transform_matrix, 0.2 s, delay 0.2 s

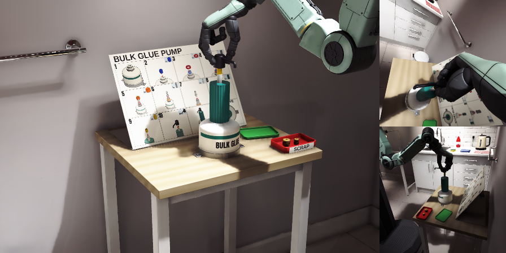R 552 113 282, 0 0 -100, 62 78 0, 20, tips 19 34 148, 31 74 150, 8 72 149, -13 51 68. Camera -647 963 607, 80 -50 -34, -53 -85 -1
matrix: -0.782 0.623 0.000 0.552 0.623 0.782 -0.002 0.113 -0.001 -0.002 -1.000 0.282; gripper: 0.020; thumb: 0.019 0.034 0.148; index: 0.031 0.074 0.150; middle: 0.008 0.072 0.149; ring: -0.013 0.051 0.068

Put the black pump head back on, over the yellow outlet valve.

matrix: -0.754 0.657 0.000 0.551 0.657 0.754 -0.002 0.112 -0.001 -0.002 -1.000 0.274; gripper: 0.005; thumb: 0.022 0.049 0.145; index: 0.029 0.064 0.147; middle: 0.008 0.067 0.147; ring: -0.013 0.051 0.067
